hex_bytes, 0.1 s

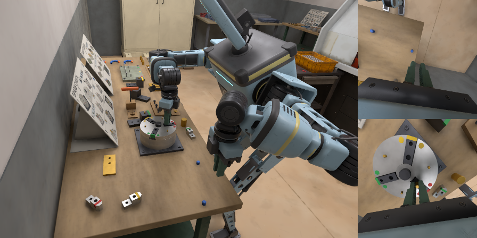R -9 559 873, -1 100 0, 28 0 96, 9. L 153 479 502, 1 100 0, 28 0 -96, 12. Base. Camera 661, 4 53 85, 100 -8 0

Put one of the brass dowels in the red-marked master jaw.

7FF7FC7FF800800800CCE800800800800800800E43800800800
